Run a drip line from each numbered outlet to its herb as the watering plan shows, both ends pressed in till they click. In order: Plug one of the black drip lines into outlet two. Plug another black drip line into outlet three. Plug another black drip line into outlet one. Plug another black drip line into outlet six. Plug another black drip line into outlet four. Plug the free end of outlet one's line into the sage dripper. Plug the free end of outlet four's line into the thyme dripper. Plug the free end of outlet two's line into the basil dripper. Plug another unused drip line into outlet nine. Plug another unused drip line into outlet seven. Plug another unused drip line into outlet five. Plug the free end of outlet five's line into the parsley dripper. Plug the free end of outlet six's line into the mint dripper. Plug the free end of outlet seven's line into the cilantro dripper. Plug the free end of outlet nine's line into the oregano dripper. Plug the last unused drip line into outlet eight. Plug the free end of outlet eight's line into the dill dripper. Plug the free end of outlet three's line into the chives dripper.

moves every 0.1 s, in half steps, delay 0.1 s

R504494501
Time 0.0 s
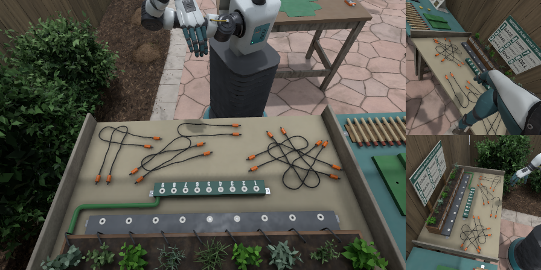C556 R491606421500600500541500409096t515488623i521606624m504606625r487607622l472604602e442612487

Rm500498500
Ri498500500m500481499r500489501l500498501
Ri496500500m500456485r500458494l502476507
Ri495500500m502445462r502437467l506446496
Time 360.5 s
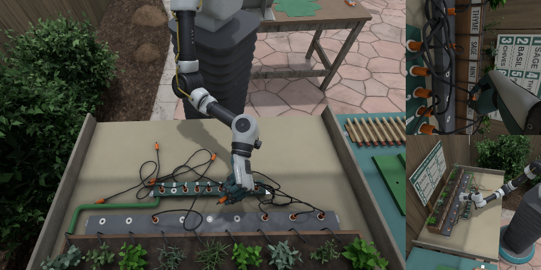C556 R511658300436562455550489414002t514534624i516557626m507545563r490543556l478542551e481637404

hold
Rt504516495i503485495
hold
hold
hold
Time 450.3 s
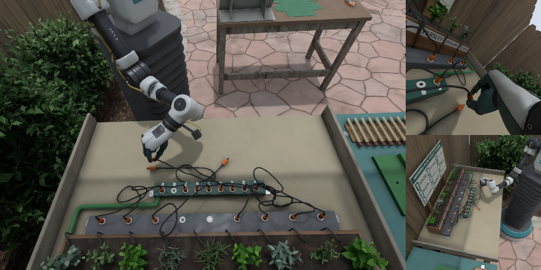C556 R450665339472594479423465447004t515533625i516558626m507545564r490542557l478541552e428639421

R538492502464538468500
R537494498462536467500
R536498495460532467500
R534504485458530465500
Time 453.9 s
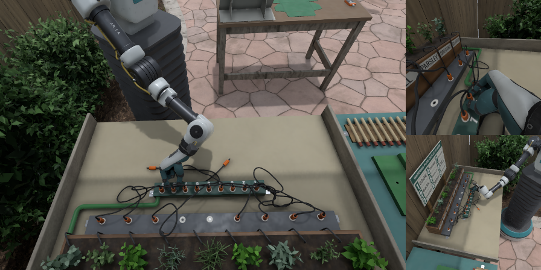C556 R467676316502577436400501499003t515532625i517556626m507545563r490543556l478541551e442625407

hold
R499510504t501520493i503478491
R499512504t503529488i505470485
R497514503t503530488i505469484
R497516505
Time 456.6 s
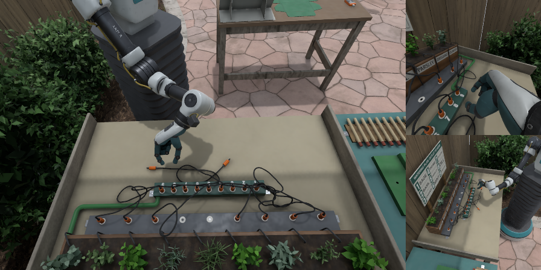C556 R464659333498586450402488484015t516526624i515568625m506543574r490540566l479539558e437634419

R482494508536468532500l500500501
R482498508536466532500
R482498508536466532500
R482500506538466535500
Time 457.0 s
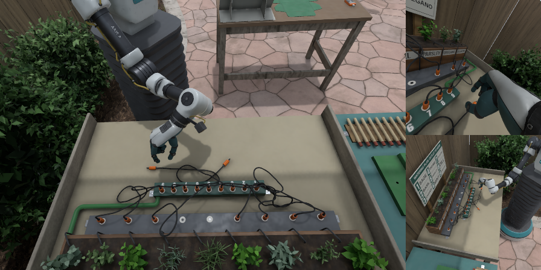C556 R460658335486595471413474458015t516526624i515568625m506543574r490540566l479539559e436635418

R482500506538468533500
R482502506536466532500
R482504506536466532500
R482506508538466533500
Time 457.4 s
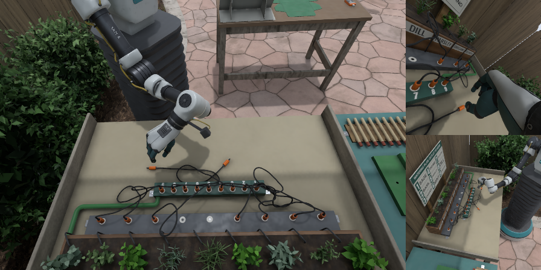C556 R456659337469594490432470433015t516526624i515568625m506543574r490540566l479539560e434635417

R482506508538468531500
R484506507537468530500
R484508507537466530500
R482514506538466531500
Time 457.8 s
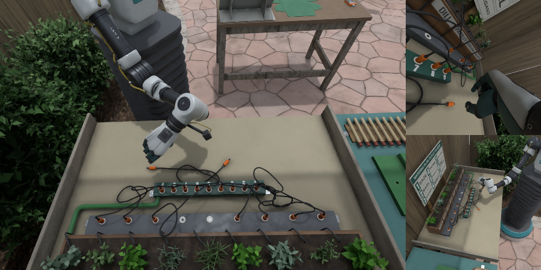C556 R451660338449586504456478413015t516526624i515568625m506543574r490540566l479539560e433635416

R483522504537468530500
R485538503533472527500
R488554499526476520500
R492564500516486512500
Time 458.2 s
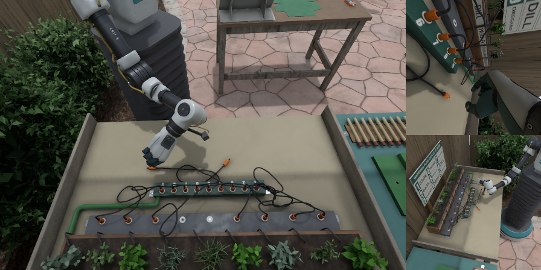C556 R447665339430571511480495402015t516526624i515568625m506543574r490540566l479539560e432635416

R498562502
R501548504
R501532504
R500514502498500498500
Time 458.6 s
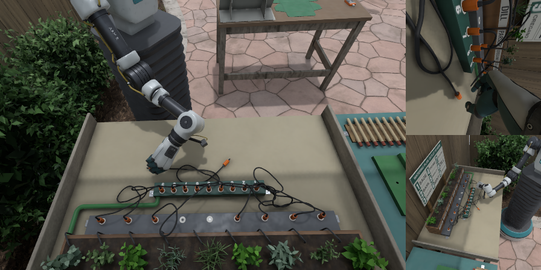C556 R446677339426566512486502401015t516526624i515568625m506543574r490540566l479539560e432635416

R500504502
hold
hold
hold
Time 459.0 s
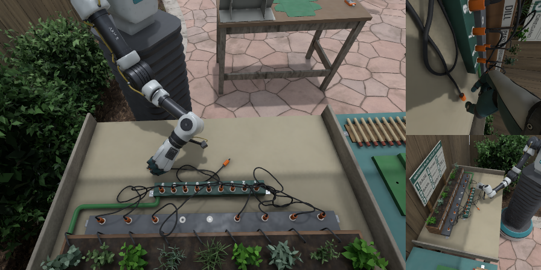C556 R446680339427567511486501401015t516526624i515568625m506543574r490540566l479539560e432636416

hold
hold
hold
R501496504
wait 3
R497506503500496500500
R497516505500490500500
R496524507500486500500
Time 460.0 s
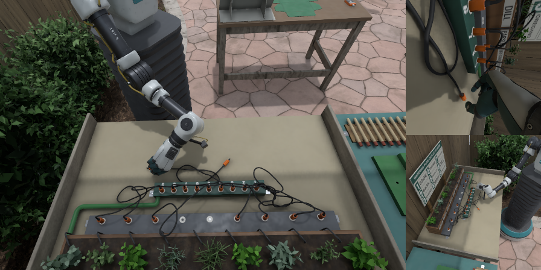C556 R446680339426567511487501401015t516526624i515568625m506543574r490540566l479539560e431636416

R496524507498486500500t500503501i500495500
R496520507498488500500
R499514506500490500500t499504500i500495500
R499506504t499505500i500495500
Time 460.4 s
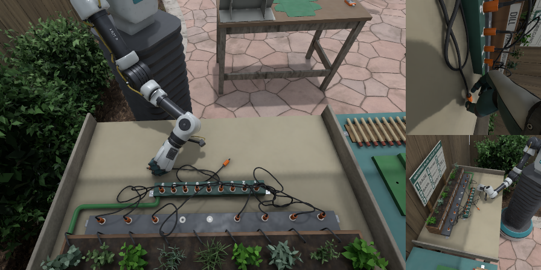C556 R446686340426567504496501400011t516528625i515565626m506543574r490540566l479539560e428638419

Rt500505500i500495500
Rt500504500i501494500
R499502504500500500500t500505500i501492500
Rt500505500i501492499
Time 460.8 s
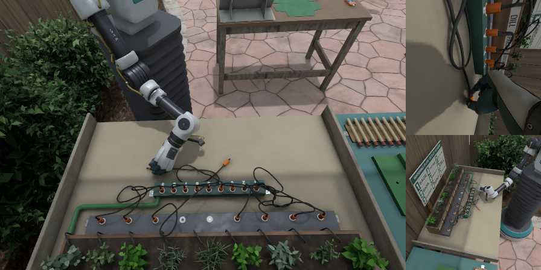C556 R446686340426567502498501400005t515533625i515562626m506543574r490540566l479539560e428639420

Rt500501500i501494499
Rt501505498i502491497m500500499r500500499l500500499
Rt501509496i502487495m500500497r500500497l501500497
hold
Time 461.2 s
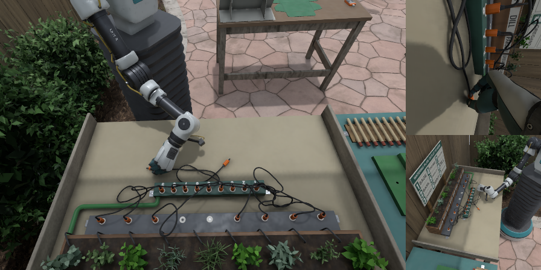C556 R446686339426567501499500400003t515534625i515560627m506543574r490540566l479539559e428639420

R499496506t502513496i503484495m500500497r500500497l501501497
R499484506t502515495i503483494m500500497r500500497l501501497
R499468504i503483494m500500497r500500497
R500452502t501511497i502488496m500500497r500500497l500500498
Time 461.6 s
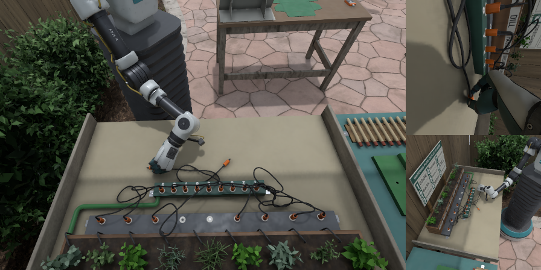C556 R446685340426567502498501400002t515534624i516558626m506544570r490540562l479540556e427639421

R501438504499502496500t501507498i501492497m500500497r500500497l500500498
R505426507494506489500m500500497r499501498
R507422508486512479500t501508498m500500497l500501499
R510426502479518465500i501492498m500501498r499502499
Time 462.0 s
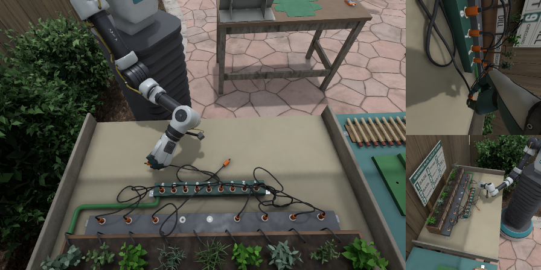C556 R446675340428570502497499400003t515533624i516558626m506544567r490540558l479540553e426640421

R509436494474522458500t501509498
R510446484473522453500
R508456479475522454500t501508498
R509460475475520452500r500501500
